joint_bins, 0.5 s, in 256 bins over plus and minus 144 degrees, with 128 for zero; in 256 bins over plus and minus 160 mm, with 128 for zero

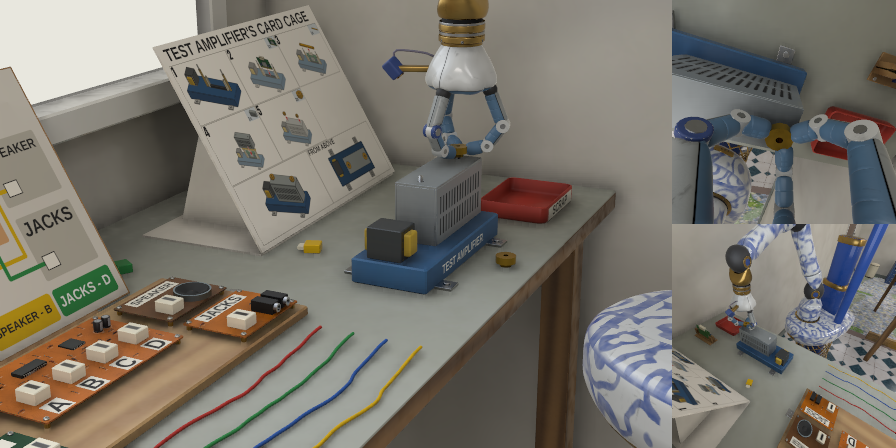R joints 39 22 50 102 -19 64 102, 491 10 113, 1 0 -100, 9 -100 0, 18, tips 0 -22 132, 11 8 132, -13 8 131. Torso joints 407. Camera -462 1105 503, 70 -64 -32, -68 -73 -2

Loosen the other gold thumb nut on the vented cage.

136 135 141 128 119 131 79 7 128 129 128 128 127 128 128 128 128 128
